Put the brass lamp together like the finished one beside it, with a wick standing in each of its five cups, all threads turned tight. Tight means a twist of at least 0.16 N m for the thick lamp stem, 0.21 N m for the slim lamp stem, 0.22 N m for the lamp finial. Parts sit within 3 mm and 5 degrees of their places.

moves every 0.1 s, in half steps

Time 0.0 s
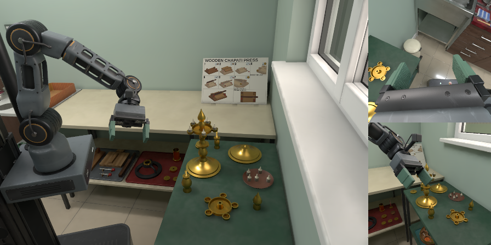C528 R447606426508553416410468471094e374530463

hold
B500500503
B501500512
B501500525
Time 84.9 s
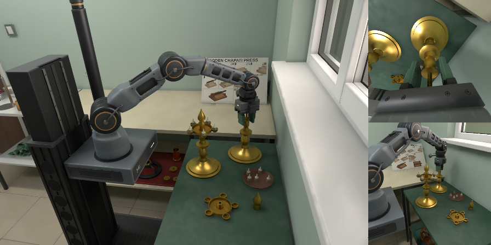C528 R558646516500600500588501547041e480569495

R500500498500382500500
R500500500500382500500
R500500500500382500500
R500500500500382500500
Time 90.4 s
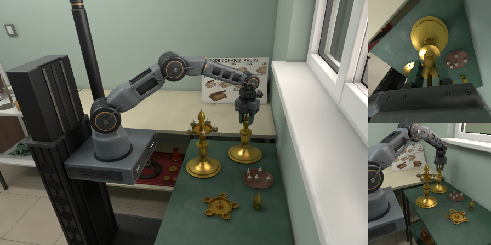C528 R558647516500600500578500437031e481569495

R498500498500536500510
R498500500500514500500
hold
hold
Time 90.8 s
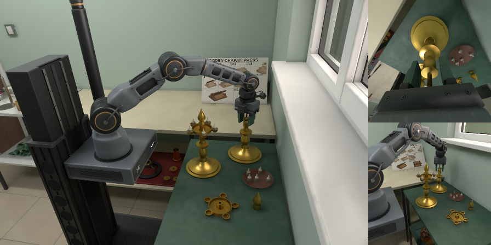C528 R558647516499600500571500430041e480569495

R502498500500490500500
R500500500500448500500
R500500500500406500500
R500500500500386500500
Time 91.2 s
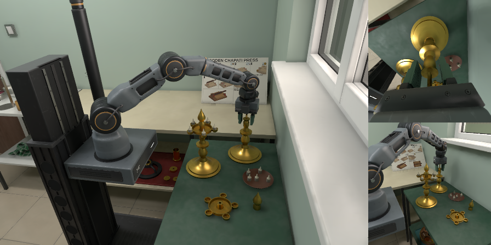C528 R558646516500600500596500471041e481569495

R500500500500382500500
R500500500500382500500
R500500500500382500500
R500500500500382500500
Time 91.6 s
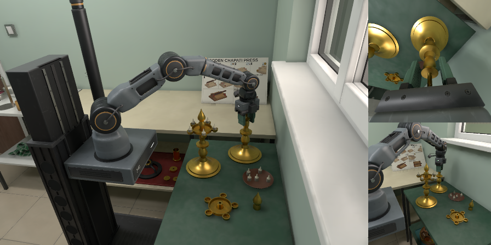C528 R558647516500600500583501556041e481569495

R500500498500380500500
R500500498500380500500
R500500500500382500500
R500498500500382500500
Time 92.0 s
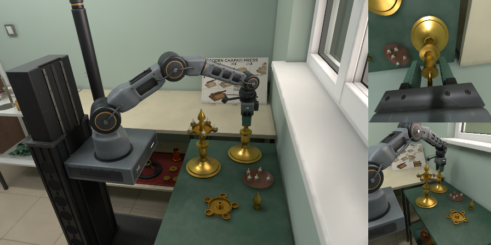C528 R558647516500600500507500600041e481569495

R500498500500382500500
R500500500500380500500
R500500500500382500500
R500500500500382500500
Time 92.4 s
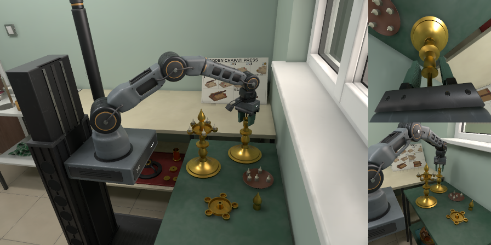C528 R558646516499600500426500568041e481569495

R500500500500382500500
R500500500500382500500
R500500500500382500500
R500500500500382498500
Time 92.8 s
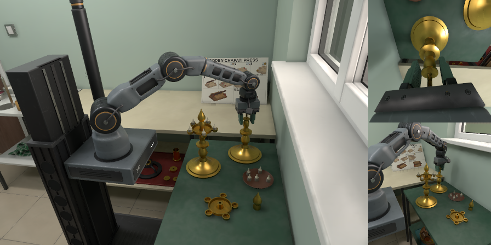C528 R558646516499600500401499485041e481569495

R498500500500382498500
R498500500498382500500
R500500500498382500500
R502500500500382500500
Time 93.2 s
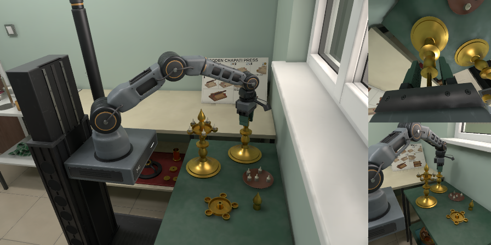C528 R558647516500600499450499413041e480569495

R500498498500388500500
R500500498500428500500
R500500500500472500483
hold
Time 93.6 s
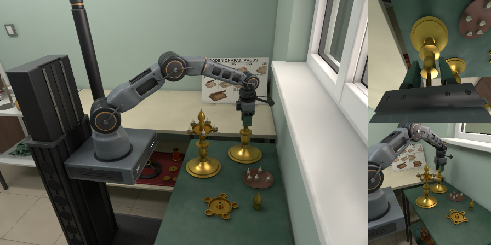C528 R558647516500600500493500400041e481569495

hold
hold
R500500500500500500500
hold
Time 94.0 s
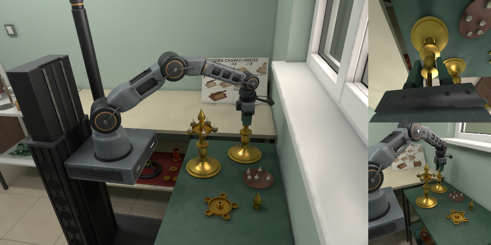C528 R558647516500600500492500400031e480569495

R500500500500508500500
R500500500500550500490
R500500500500594500500
R500500500500614500500
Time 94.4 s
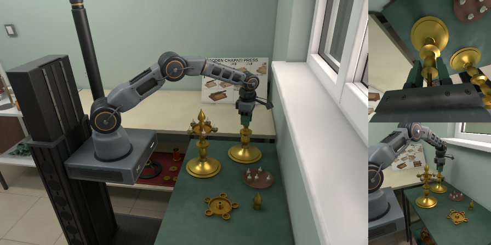C528 R558647516500600499448499415031e480569495

R500500498500618500500
R500500498500620500500
R500500498500620500500
R500500498500618500500
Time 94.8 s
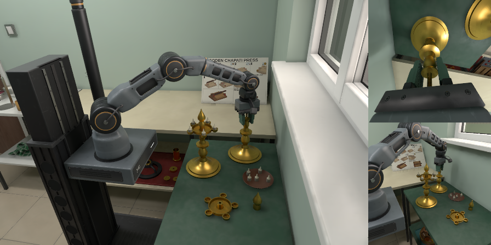C528 R558647516499600499401499488031e481569495

R500500500500618500500
R500500500500618500500
R500500500500618498500
R500500500500620498500
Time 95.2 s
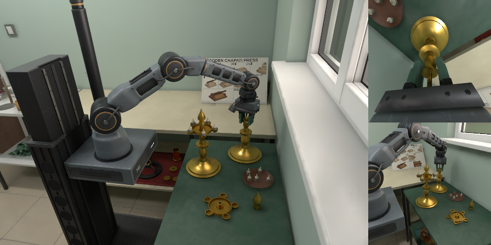C528 R558647516499600500429500570031e481569495

R500500498500618500500
R498500498500618500500
R498500498500618500500
R498500500500618500500
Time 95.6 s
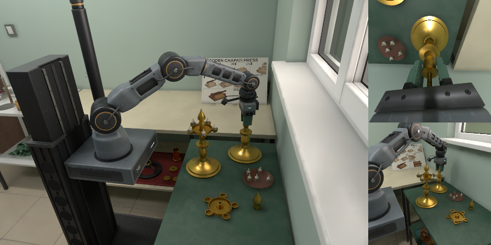C528 R558647516499600500510500599031e481569495

R498500500500618500500
R500500500500618500500
R500500500500620500500
R498500500500620500500
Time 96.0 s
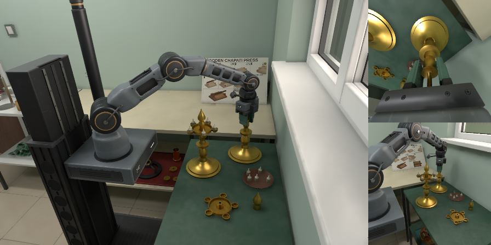C528 R558647516499600500584501554031e481569495

R500500500500618500500
R500500500500618500500
R500500500500612500500
R500500500500576500500
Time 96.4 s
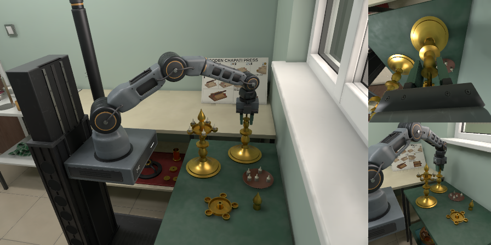C528 R558647516499600500597500475032e481569495

R500500500500538500500
R500500500500516500500
hold
hold
R500500500500502500516
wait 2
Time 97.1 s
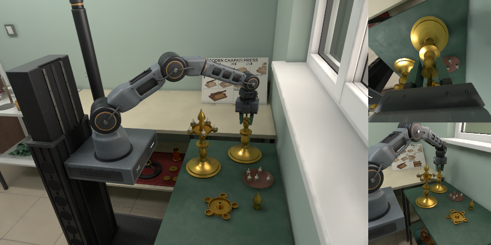C528 R558647516499600500594500465031e481569495

hold
hold
hold
R498486498500502498500
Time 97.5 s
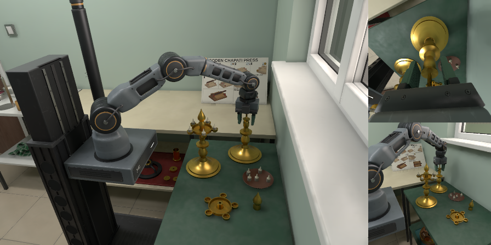C528 R558647516499600500594500465047e481569495

R499460496500504498500
R492446486501510494500
R483458469502518490500
R474478451504524487500
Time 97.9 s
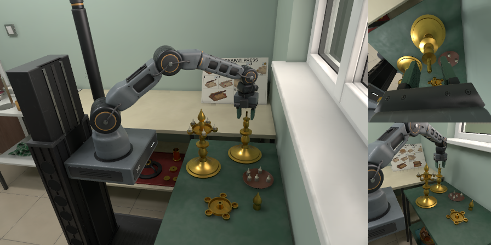C528 R556638512504600500590496457047e476561493

R469500437507528485500
R462516428509528483500
R457524421509528483500
R457528413509528483500
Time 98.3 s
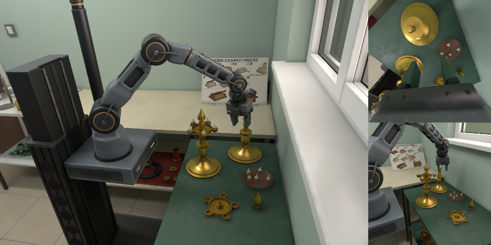C528 R548640497517598504578489439047e466549484

R459532411511528486500
R462532410511528486493
R464532408509528485500
R466530408508528487500
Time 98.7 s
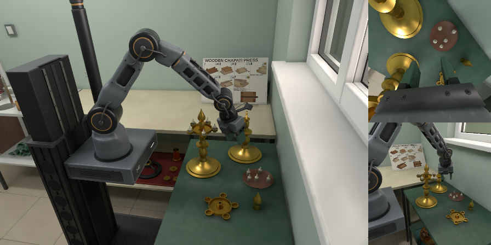C528 R540646480528596507564487424047e461544476

R466528406510526488500
R469526411510526488500
R474524418508524489500
R478524429508522491500
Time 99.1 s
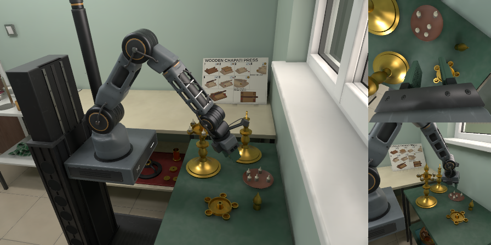C528 R533653458540591507544488411040e459543467

R481522438508520491500
R482520442506518491500
R483520448506518491500
R484520452506518491500
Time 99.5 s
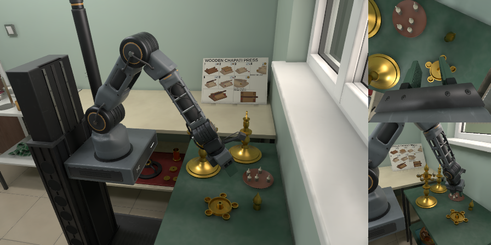C528 R529658445547588506530491405040e459545460

R485520457506518491500
R487522461506518491500
R486522467506518491500
R485524473506520491500
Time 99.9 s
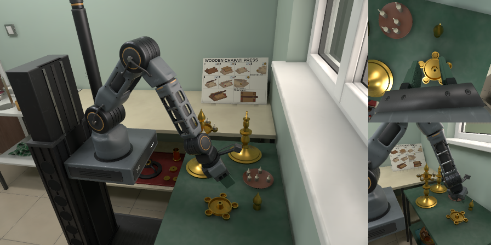C528 R525662436553585503516494401040e460547454

R486528479506522491500
R486532485506522489500
R485536491506524489500
R487536494506522491500
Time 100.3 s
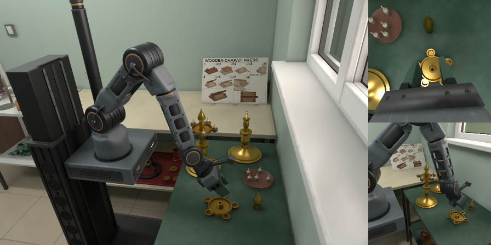C528 R522669433560580497498498400040e463551450

R491534496503516492500
R494526499503510494500
R498516502
R500508500
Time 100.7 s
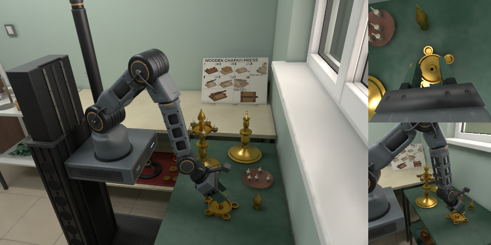C528 R520675433562578494490501401040e466556448

hold
hold
hold
R502518500
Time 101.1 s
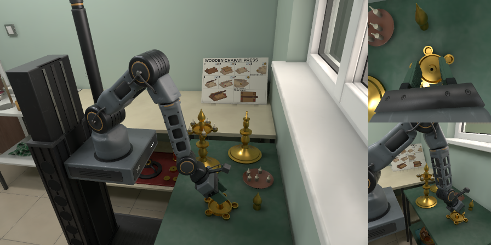C528 R521676432563578494490501401040e466556448

R502536498
R502542498
R500538500
R500526502
